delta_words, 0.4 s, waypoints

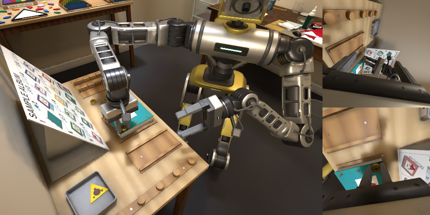R -118 528 435, 0 100 0, -79 0 -61, 23. L 83 440 374, -91 29 -28, -24 -95 -19, 110. Base. Camera 582, 3 70 71, 100 -4 0

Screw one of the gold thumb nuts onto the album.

R open 15 L right 0 B500500500
